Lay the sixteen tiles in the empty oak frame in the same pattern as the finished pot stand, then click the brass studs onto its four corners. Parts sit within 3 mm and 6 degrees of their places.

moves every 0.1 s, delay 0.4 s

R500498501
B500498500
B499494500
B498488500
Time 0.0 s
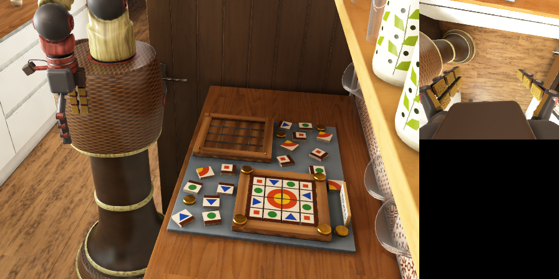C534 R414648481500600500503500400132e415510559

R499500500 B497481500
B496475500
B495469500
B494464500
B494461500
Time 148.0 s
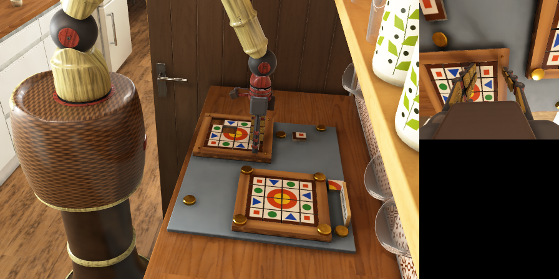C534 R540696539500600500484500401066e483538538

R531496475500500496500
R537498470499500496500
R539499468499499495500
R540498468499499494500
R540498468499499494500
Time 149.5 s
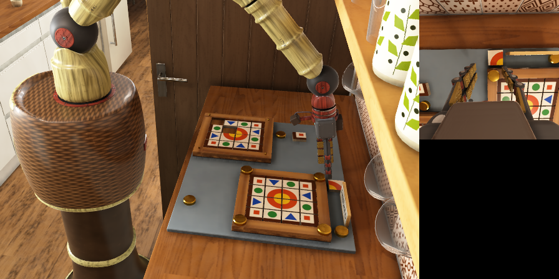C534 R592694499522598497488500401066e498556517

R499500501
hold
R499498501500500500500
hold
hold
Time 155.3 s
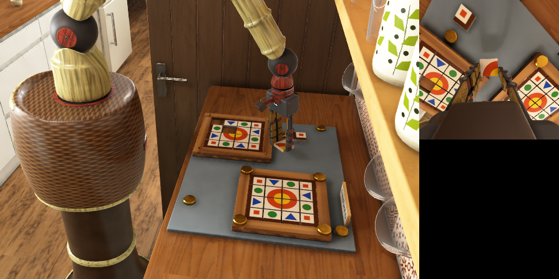C534 R556690532510599506561499421045e483538532

R470498525500483501500
R470498525500483501500
R469499525500483501500
R470500525500483501500
R470502525500483501500
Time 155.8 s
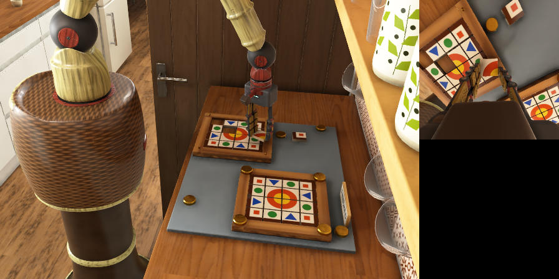C534 R538690548506600508585499447045e477533540

R473504523500484501500
R476506520500486500500
R482507513500491500500
R490505506500495500500
R496502501
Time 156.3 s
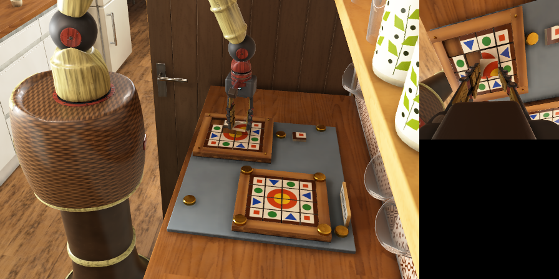C534 R524691561502600508596500473045e471531548

hold
hold
R499499499
hold
hold
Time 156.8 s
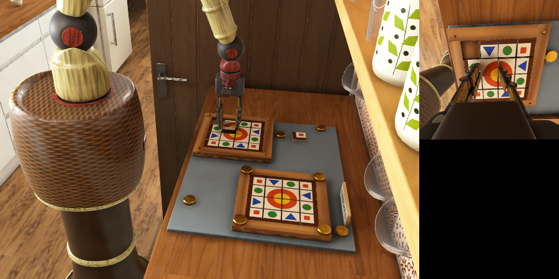C534 R518695566501600507599500485045e471532550

hold
R499498499
hold
R499498498
hold
R499498498
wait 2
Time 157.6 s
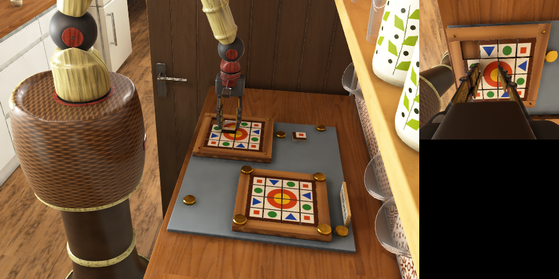C534 R518695566501600507599500485045e471532550

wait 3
R499501498
R499504498
R499505498
R499504499
R499502499
R499501499
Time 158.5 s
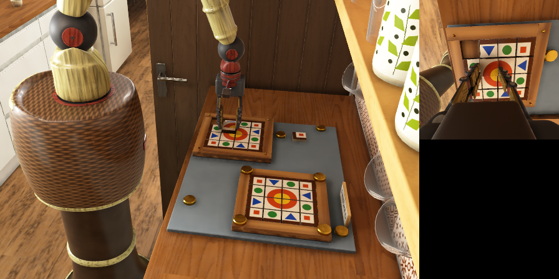C534 R518695566501600507599500485045e472533550

hold
hold
hold
R499498499500500500510
R499498499500500500507
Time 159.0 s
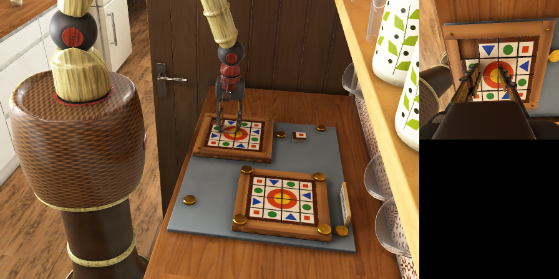C534 R518698565501600507599500485045e473535551

hold
hold
hold
hold
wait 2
R499497499
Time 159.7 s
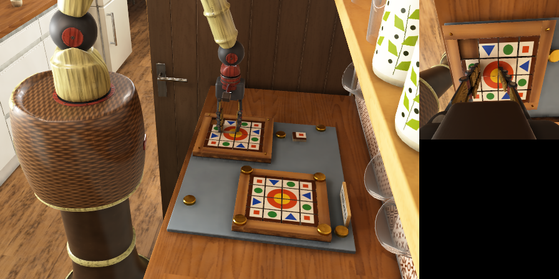C534 R518698565501600507599500485052e473535551

R499494499
R500489499
R502486499
R509486499
R519489498
R532493498499499500500
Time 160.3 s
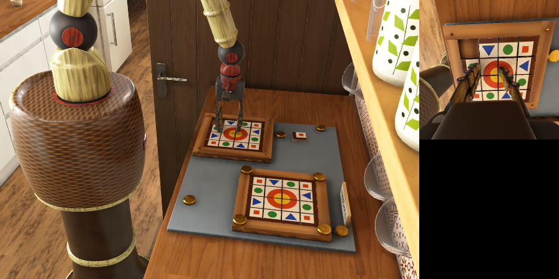C534 R518696565501600507599500485052e472533550

R543497497498499500500
R550499497498498500500
R554499497498498500500
R555498497498499500500
R555498497498499500500
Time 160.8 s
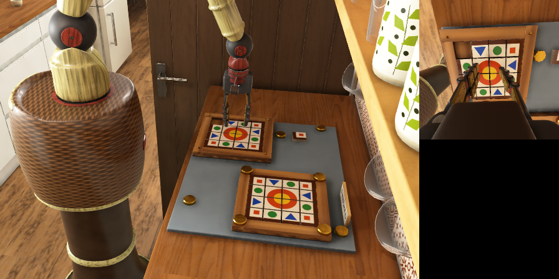C534 R532691565501600506599500486052e476534550

R554499497498499499500
R552501497498499499500
R545503497
R536506498499499499500
R523506498
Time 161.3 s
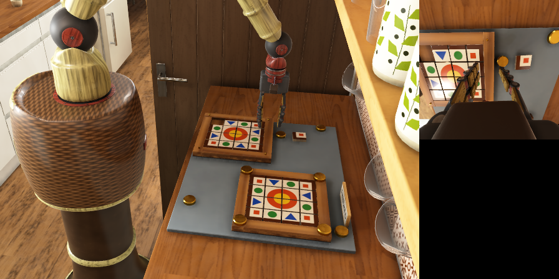C534 R562692564499600502599501489052e491547550

R511505498
R503502499500500498500
R500501499
hold
hold
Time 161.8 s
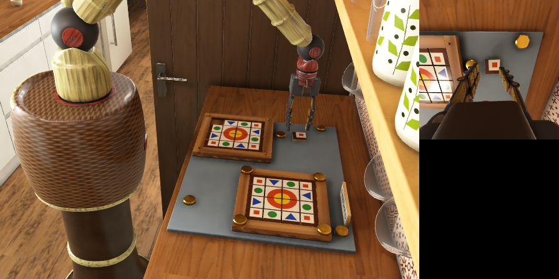C534 R579695563499600500599501490052e500558550

hold
hold
hold
hold
R498502499
